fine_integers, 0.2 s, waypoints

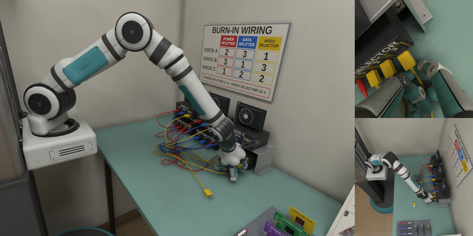R 655 -337 816, 54 0 -84, -84 0 -54, 39, tips 0 28 100, 9 0 147, 16 22 108, -16 22 108, -7 1 145. Base. Camera 16 -758 1305, 56 75 -36, 81 -58 6
65468,-33679,81637,-18931,18949,-5569,3885,0,2829,9959,928,-14,14675,1579,2212,10818,-1564,2178,10802,-669,94,14521,0,0,0

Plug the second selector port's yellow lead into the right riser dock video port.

65726,-33642,81783,-18927,18908,-5615,3839,0,2782,9976,-1054,-31,13465,1571,2209,10821,-1597,2156,10817,1176,-176,13402,20,0,2
